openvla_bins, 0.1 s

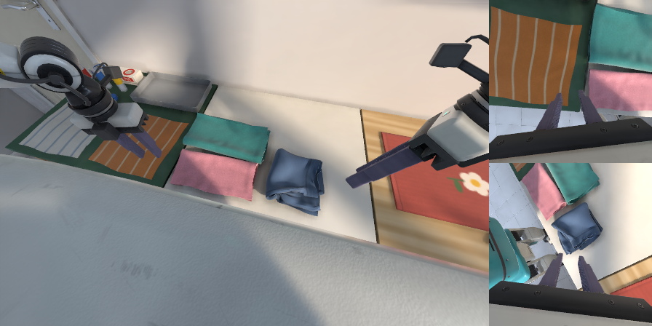R 239 27 337, -30 49 82, 78 -37 51, 39. L -282 -30 482, 6 47 88, 100 -3 -5, 41. Base. Head 14 60. Camera 1277, 0 -50 -87

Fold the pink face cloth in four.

128 128 128 128 128 128 78 127 130 128 127 128 123 82 128 128 128 128 128
